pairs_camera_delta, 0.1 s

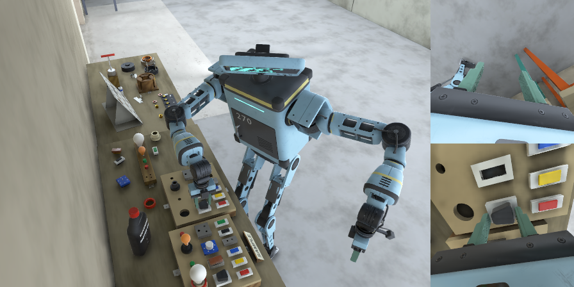R -55 268 1524, 2 78 62, 94 -23 25, 47. L 540 411 1304, 3 78 62, -51 55 -67, 68. Base. Camera 1258, -2 -78 -63

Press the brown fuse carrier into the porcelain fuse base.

R: position x=-10 y=-28 z=-13 rotation rx=+0.4 ry=+0.2 rz=+0.5 | base forward=+0 left=+0 turn_left=+0.0
